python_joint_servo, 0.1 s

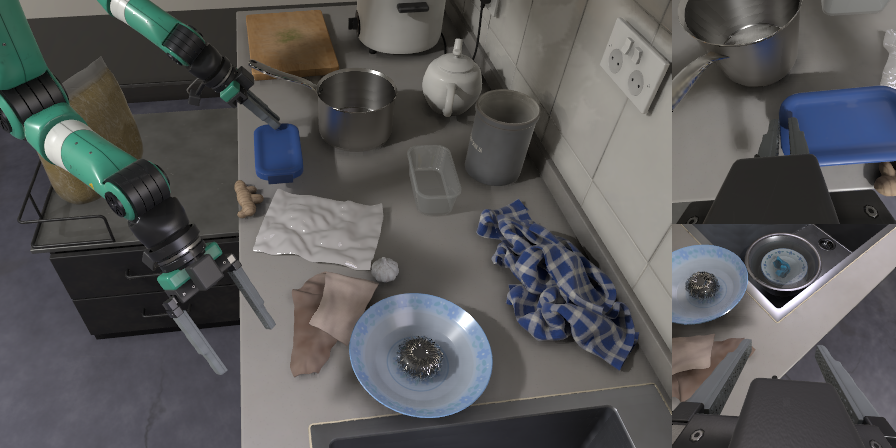R joints 35 -7 99 0 -52 0, 316 -422 139, 53 -37 -77, -57 -82 0, 80. L joints -28 -24 96 -35 -45 59, 260 174 76, 63 13 -77, 20 -98 0, 11. Torso joints 461. Base. Camera 472 -831 799, -5 70 -72, 100 8 0
right.servo_j([0.613, -0.129, 1.726, 0.001, -0.901, -0.002])
right.gripper.move(0.080)
left.servo_j([-0.494, -0.416, 1.675, -0.617, -0.793, 1.034])
left.gripper.move(0.011)
torso.move(0.461)
base.move(0.000, 0.000, 0.000)

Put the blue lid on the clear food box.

left.servo_j([-0.495, -0.470, 1.869, -0.560, -0.893, 0.947])
left.gripper.move(0.000)
